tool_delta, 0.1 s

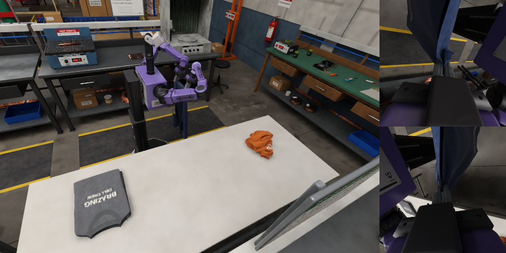R 26 841 1428, -38 90 -20, 80 43 42, 4. L -80 869 1616, -37 91 -19, -81 -42 -42, 8. Base. Camera 1909, 5 67 74, 100 -7 0

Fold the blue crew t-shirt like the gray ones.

R500498500500500500496 L500502500500500500499 B500500491
